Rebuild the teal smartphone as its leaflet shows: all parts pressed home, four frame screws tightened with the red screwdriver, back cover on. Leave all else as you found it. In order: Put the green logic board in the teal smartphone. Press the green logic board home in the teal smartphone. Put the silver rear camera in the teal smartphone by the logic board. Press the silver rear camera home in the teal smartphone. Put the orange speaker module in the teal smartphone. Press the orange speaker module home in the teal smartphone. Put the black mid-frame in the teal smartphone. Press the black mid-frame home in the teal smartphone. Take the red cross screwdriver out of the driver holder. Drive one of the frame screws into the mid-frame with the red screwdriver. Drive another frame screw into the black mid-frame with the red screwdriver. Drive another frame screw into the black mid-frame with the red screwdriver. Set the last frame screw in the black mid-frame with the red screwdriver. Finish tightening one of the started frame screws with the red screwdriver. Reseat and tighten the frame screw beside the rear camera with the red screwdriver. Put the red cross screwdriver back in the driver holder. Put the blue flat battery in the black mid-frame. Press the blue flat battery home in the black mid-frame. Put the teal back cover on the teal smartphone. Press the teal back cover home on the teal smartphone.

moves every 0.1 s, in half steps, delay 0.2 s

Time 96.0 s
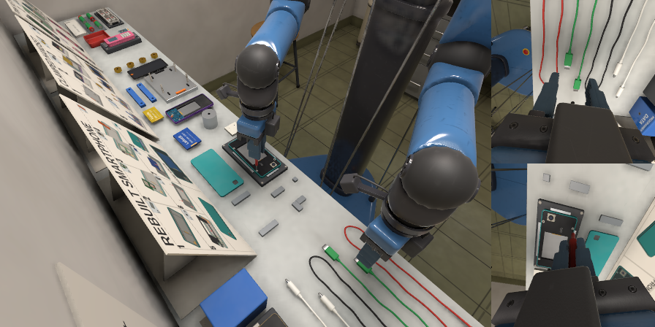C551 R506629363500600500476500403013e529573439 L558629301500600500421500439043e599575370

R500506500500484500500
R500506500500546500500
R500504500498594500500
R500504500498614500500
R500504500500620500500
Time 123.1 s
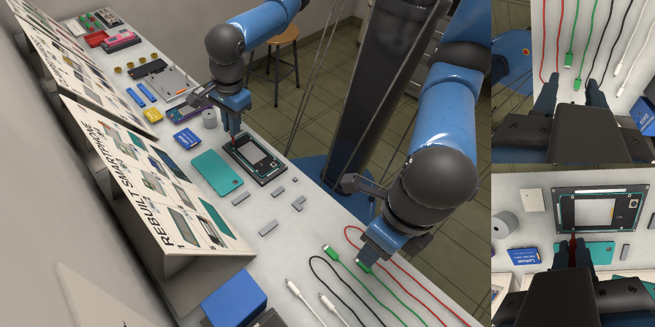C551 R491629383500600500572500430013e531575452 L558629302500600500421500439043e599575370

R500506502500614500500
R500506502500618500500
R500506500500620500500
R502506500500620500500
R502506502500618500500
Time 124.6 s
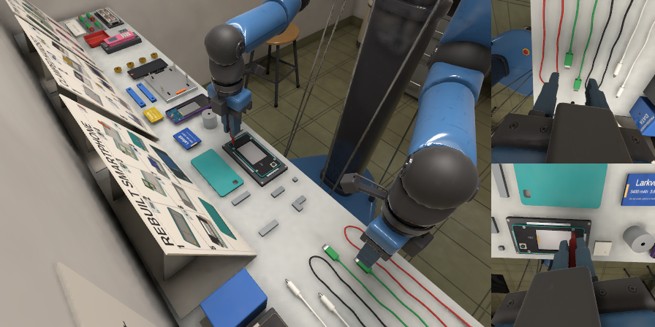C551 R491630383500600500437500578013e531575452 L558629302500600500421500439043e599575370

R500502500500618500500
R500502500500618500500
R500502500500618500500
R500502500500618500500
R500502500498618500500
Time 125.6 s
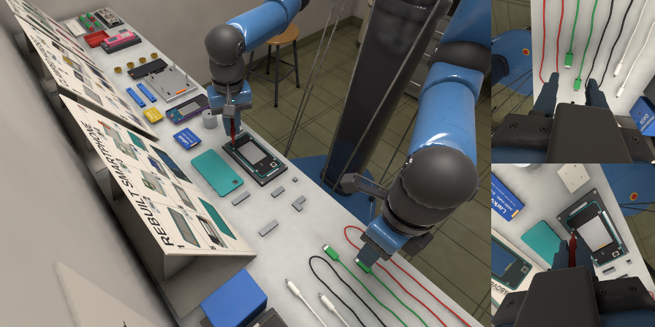C551 R491630383500600500600500491013e531575452 L558629302500600500421500439043e599575370

R500488500
R500490500
R500494500500500500500
R500498500
hold
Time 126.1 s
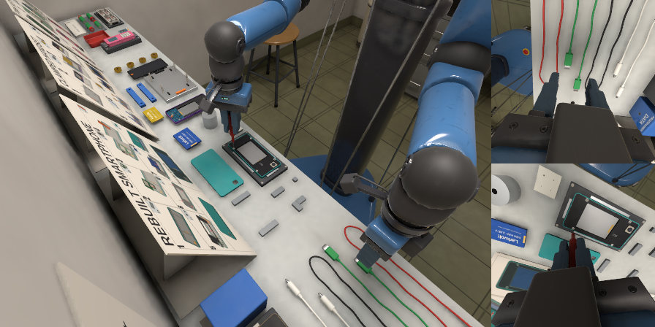C551 R491628383500600500596500471013e531575452 L558629302500600500421500439043e599575370

R500500500500492500500
R500504500500450500500
R500506500500406500500
R500504500500386500500
R500502500500384500500
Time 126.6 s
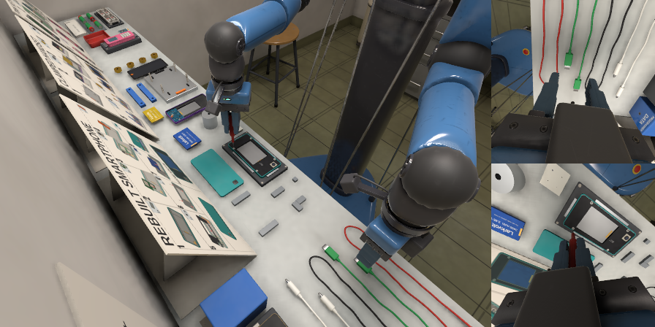C551 R491629383500600500598500518013e531575452 L558629302500600500421500439043e599575370

R500500500500384500500
R500498500500382500500
R502498500500382500500
R502500500500382500500
R500500500500382500500
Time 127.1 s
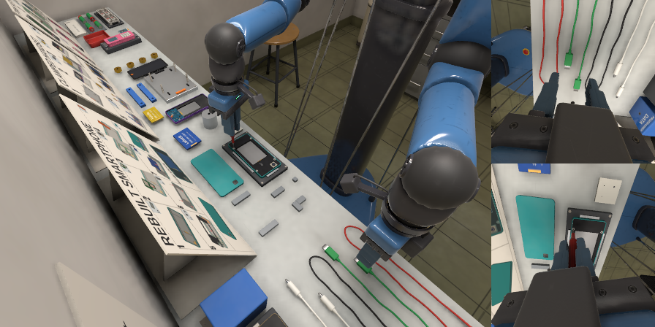C551 R491629383500600500537500593013e531575452 L558629302500600500421500439043e599575370

R500500500500384500500
R500500500500384500500
R500500500500382500500
R500500500500382500500
R500498500500382500500
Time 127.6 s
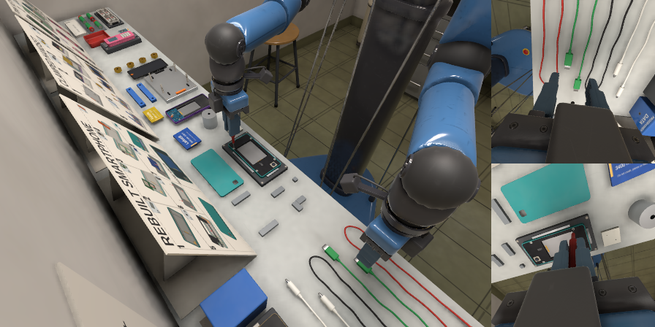C551 R491629383500600500425500566013e531575452 L558629302500600500421500439043e599575370

R500498500500382500500
R500500500500382500500
R500500500500382500500
R500498500500382500500
R500498502500384500500
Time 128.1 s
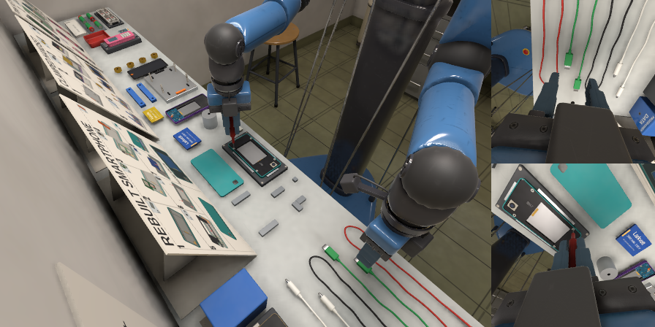C551 R491629383501600500404500470013e531575452 L558629302500600500421500439043e599575370

R500500502500384502500
R500500500500382502500
R502500500500390500500
R500504500500432500500
R500508500500484500500
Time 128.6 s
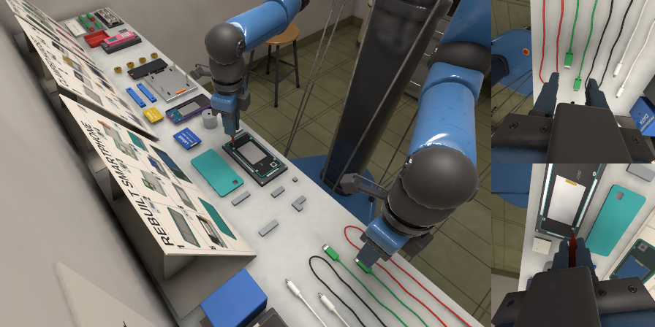C551 R491629383500600500488500401013e531575452 L558629302500600500421500439043e599575370

R500504500500546500500
R500504500500594500500
R500504500500616500500
R500504500500620500500
R500504500500620500500
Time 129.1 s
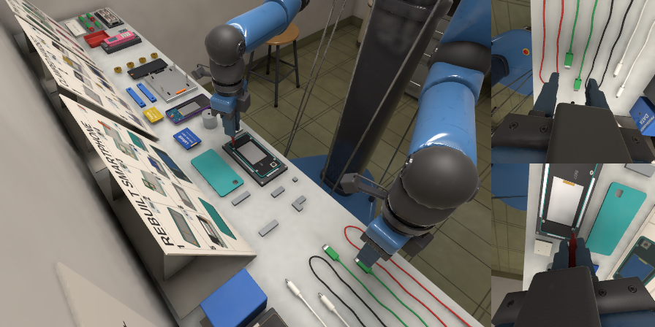C551 R491630383500600500430500428013e531575452 L558629302500600500421500439043e599575370

R500504500500620500500
R500504500500620500500
R500504500500620500500
R500502500498620500500
R500502500498620500500
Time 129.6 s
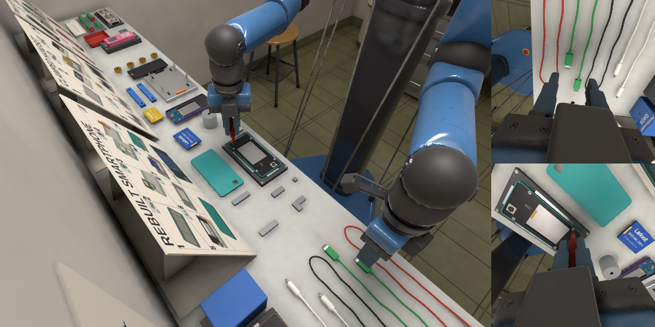C551 R491630383500600500402500521013e531575452 L558629302500600500421500439043e599575370

R500504500500620500500
R500504500500620500500
R500502500500620500500
R500502500500622500500
R500504500500620500500
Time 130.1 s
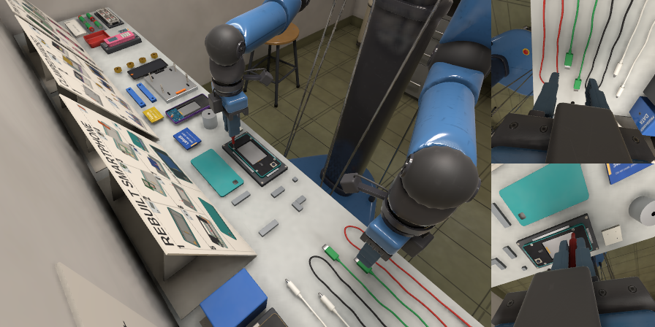C551 R491630383500600500476500597013e531575452 L558629302500600500421500439043e599575370

R500502500500620500500
R500502500500620500500
R500502500500620500500
R500502500500620500500
R500502500500618500500
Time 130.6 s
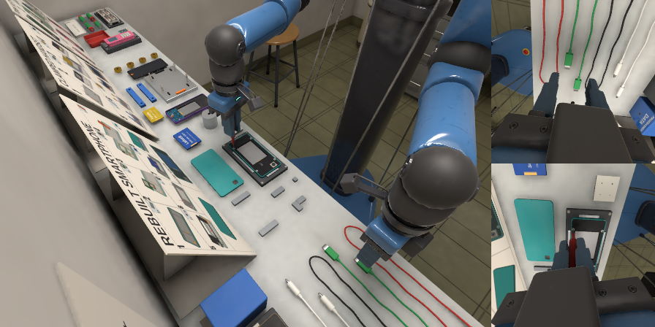C551 R491630383500600500578500563013e531575452 L558629302500600500421500439043e599575370

R500502500500618502500
R500502500500612502500
R500494500500570500500
R500488502498524500500
R500488500
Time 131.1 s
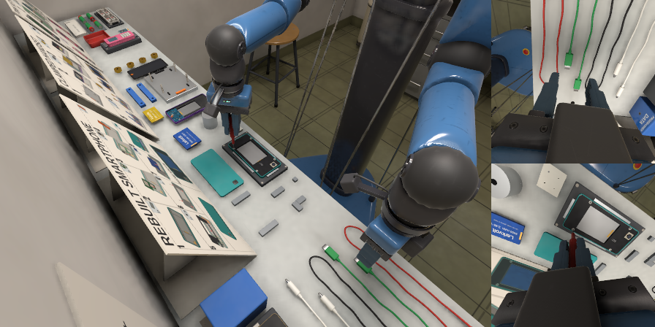C551 R491629383500600500596500471013e531575452 L558629302500600500421500439043e599575370

hold
hold
hold
R500504500502450500500
R500508500502400500500
R500506500500384500500
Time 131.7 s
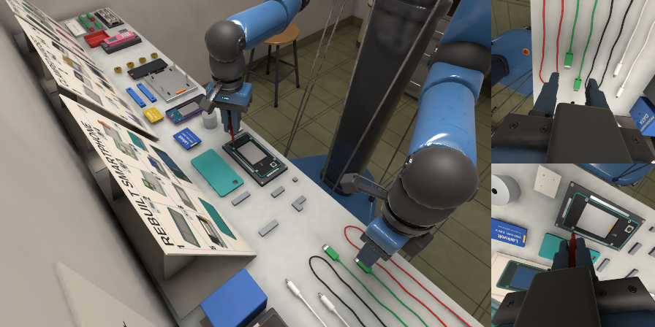C551 R491628383500600500597500476013e531575452 L558629302500600500421500439043e599575370

R500502502498384500500
R500500502500384500500
R500498500500384500500
R500498498500382500500
R500500500500382500500
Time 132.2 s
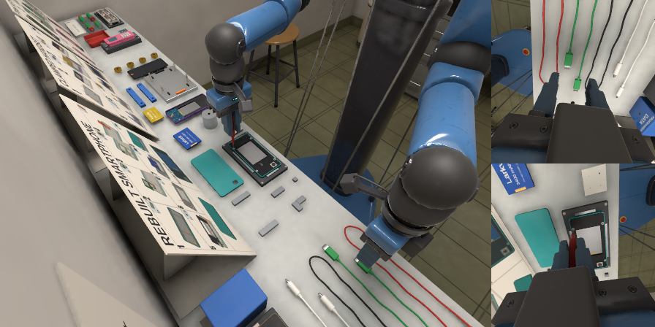C551 R491629383500600500566500575013e531575452 L558629302500600500421500439043e599575370

R500500500500382500500
R500500500500384500500
R500500500500384500500
R500500500500382500500
R500498500500382500500
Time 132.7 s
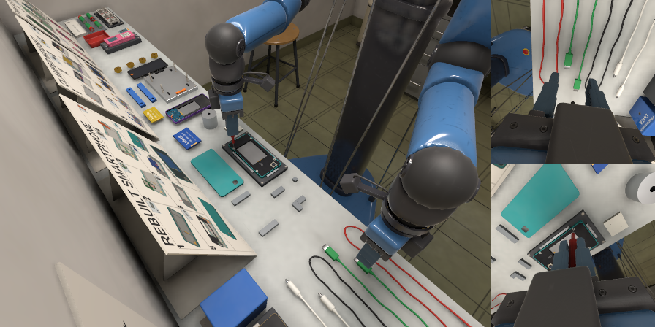C551 R491629383500600499461501592013e531575452 L558629302500600500421500439043e599575370

R500498500502382500500
R500500500500382500500
R502500500500382500500
R502498500500382500500
R500498500500382500500
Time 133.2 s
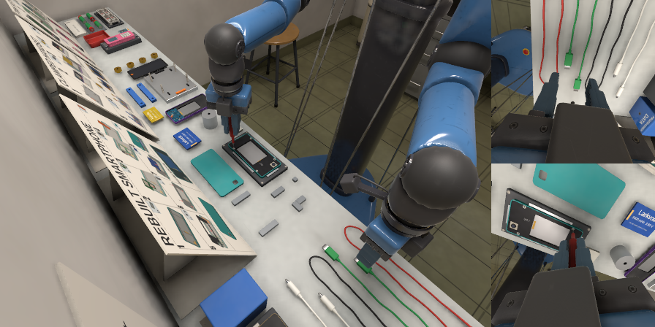C551 R491629383501600500400501493013e531575452 L558629302500600500421500439043e599575370

R500500500500384500500
R500500502500382500500
R500500500500382500500
R500500500500390500500
R500504500498432500500
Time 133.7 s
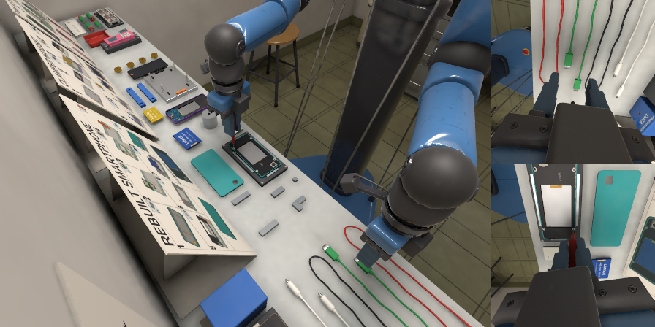C551 R491629383500600501463501407013e531575452 L558629302500600500421500439043e599575370

R500506500498486500500
R500504500500546500500
R500504500500594500500
R500504500500614500500
R500504500500620500500
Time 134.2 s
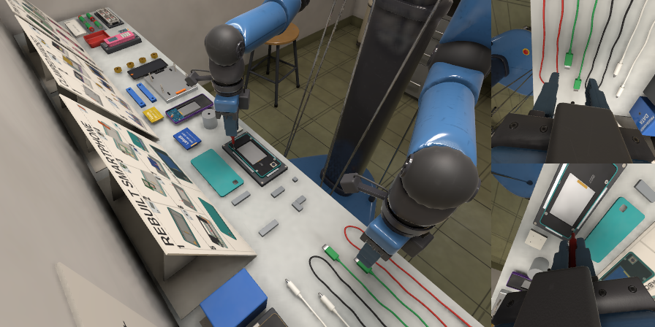C551 R491630383500600500458500409013e531575452 L558629302500600500421500439043e599575370

R500504500500620500500
R500504500500620500500
R500504500500620500500
R500504500500620500500
R500504500500620500500
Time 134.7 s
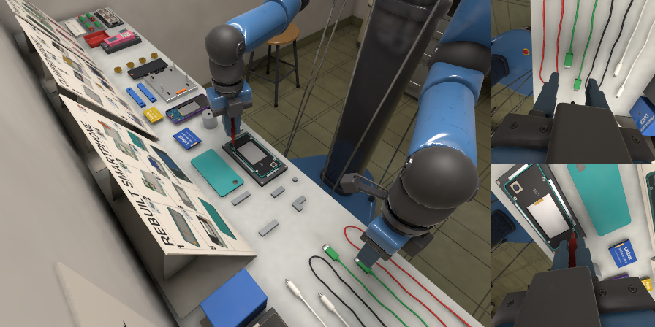C551 R491630383500600500401500487013e531575452 L558629302500600500421500439043e599575370

R500504500500620500500
R500504500500620500500
R500504500500620500500
R500504500498620500500
R500504500498620500500
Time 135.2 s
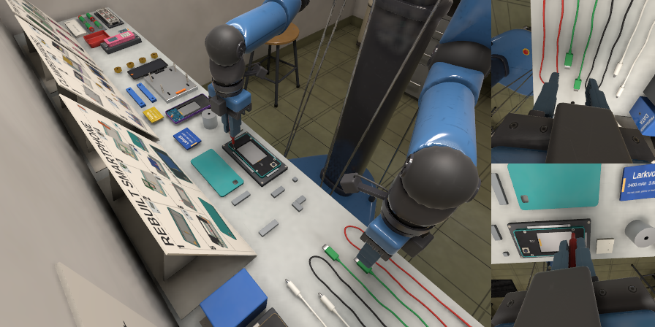C551 R491630383500600500455500589013e531575452 L558629302500600500421500439043e599575370

R500502500500620500500
R500504500500620500500
R500504500500620500500
R500502500498620500500
R500502500498620500500
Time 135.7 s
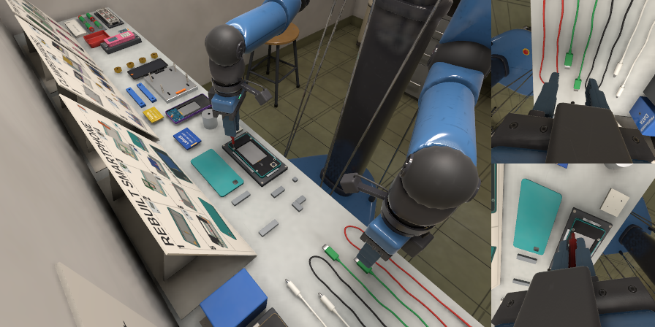C551 R491630383500600500552500585013e531575452 L558629302500600500421500439043e599575370

R500504500500620500500
R500504500500620500500
R500502500500610500500
R500494500500568500500
R500488500500526500500
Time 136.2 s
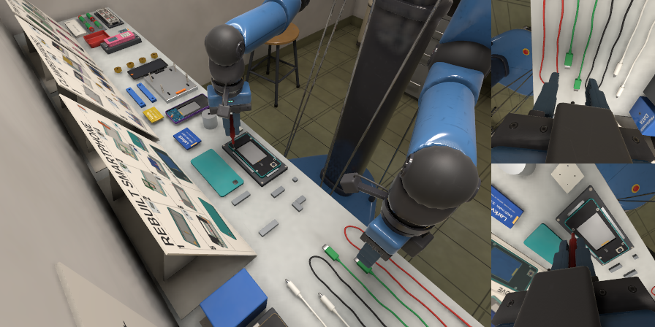C551 R491630383500600500598500481013e531575452 L558629302500600500421500439043e599575370

R500488500
hold
hold
hold
R500504500500450500500
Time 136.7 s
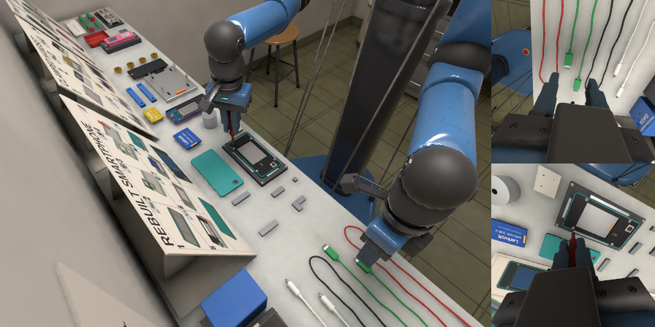C551 R491628383500600500595500470013e531575452 L558629302500600500421500439043e599575370

R500508500500400500500
R500506500500384500500
R500502500500382500500
R500500500500382500500
R500500500500384500500
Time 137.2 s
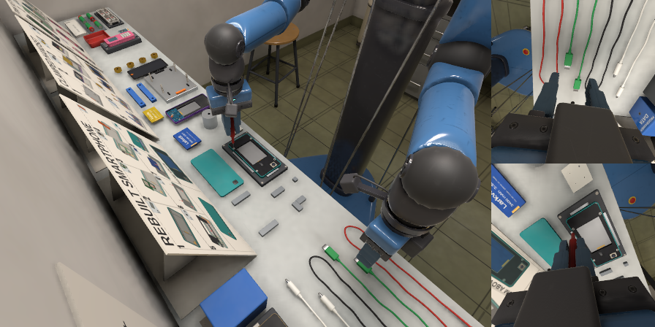C551 R491629383500600500581500559013e531575452 L558629302500600500421500439043e599575370

R500498500500382500500
R502498500500382500500
R502500500500382500500
R500500500500384500500
R500500500500382500500
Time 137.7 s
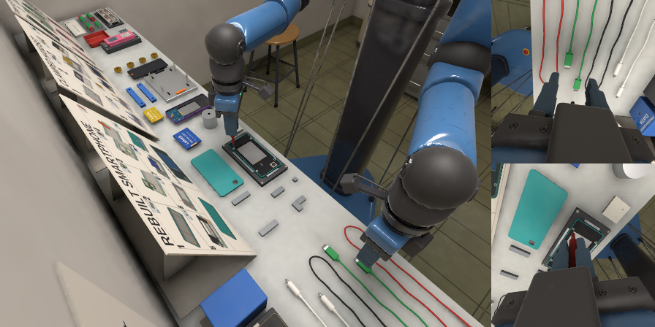C551 R491629383500600500482500598013e531575452 L558629302500600500421500439043e599575370

R500500500500382500500
R500500500500382500500
R500498500500382500500
R500498500500382500500
R500500500500382500500
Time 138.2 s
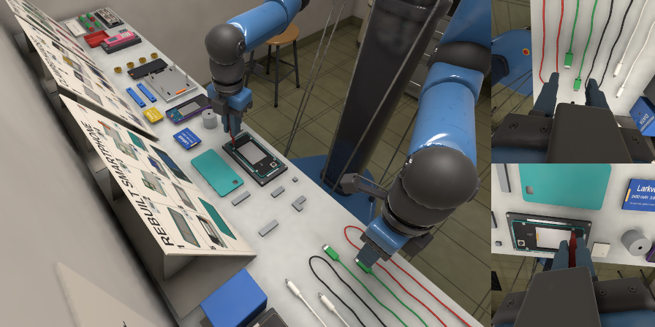C551 R491629383500600500407500537013e531575452 L558629302500600500421500439043e599575370

R500500502500384500500
R500498502500382500500
R500500500500382500500
R500500500500382500500
R500498500500384502500
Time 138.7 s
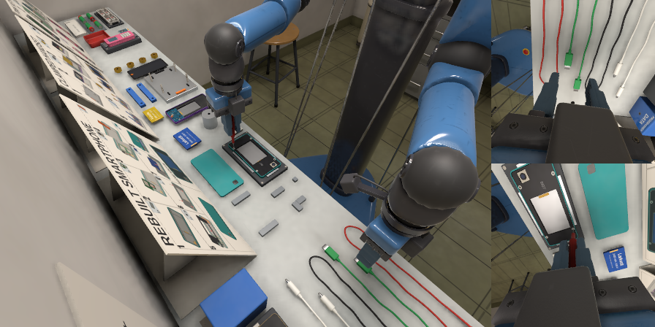C551 R491629383501600500427500432013e531575452 L558629302500600500421500439043e599575370

R500500500500392502500
R502504500500432500500
R502508500500484500500
R500506500500546500500
R500504500500594500500
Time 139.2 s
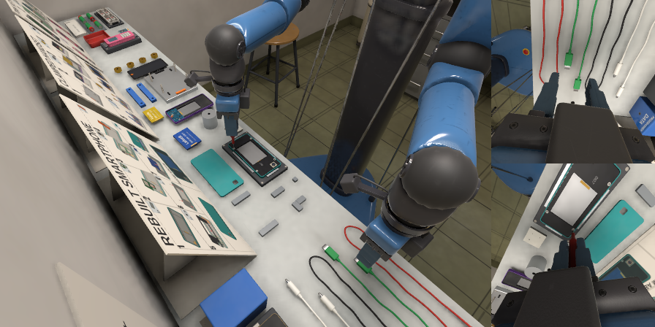C551 R491630383500600500490500400013e531575452 L558629302500600500421500439043e599575370

R500504500500614500500
R500504500500620500500
R500504500500622500500
R500504502500620500500
R500504502498620500500
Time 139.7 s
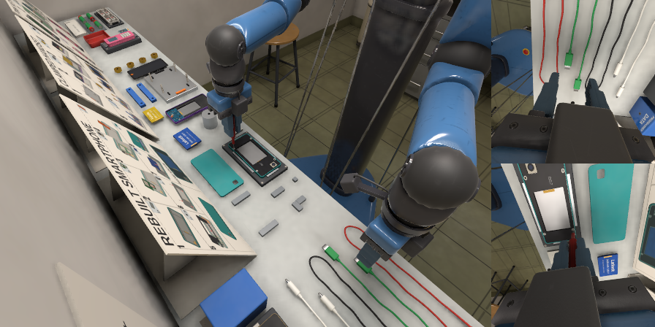C551 R491630383500600500406500466013e531575452 L558629302500600500421500439043e599575370

R500504500500620500500
R500504500500620498500
R500504500500620498500
R500504500500620500500
R500504500500620500500
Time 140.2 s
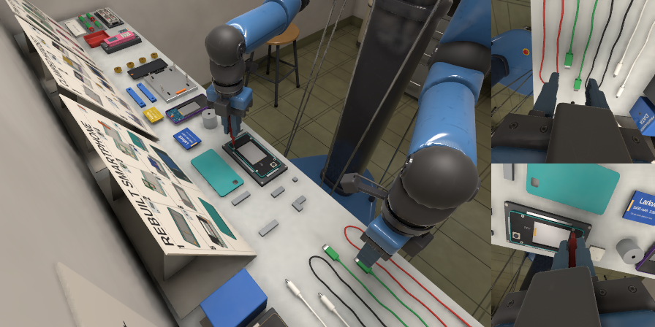C551 R491630383500600500428500570013e531575452 L558629302500600500421500439043e599575370

R500504500498620500500
R500504500498620500500
R500504500500620500500
R500504500500620500500
R500504500500620500500
